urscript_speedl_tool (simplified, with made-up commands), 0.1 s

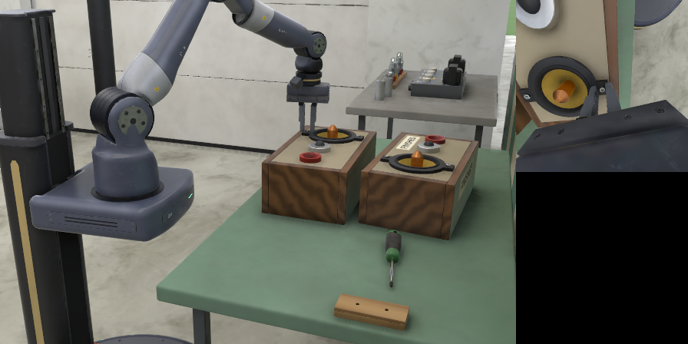R 134 423 1559, 0 100 0, -98 0 18, 16. Base. Camera 575, 0 33 94, 100 0 0

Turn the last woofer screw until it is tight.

speedl(in_tool([0.000, 0.000, 0.000, -0.02, 0.00, -2.03]), a=5)
rq_move(218)
set_base([0.000, 0.000, 0.00])
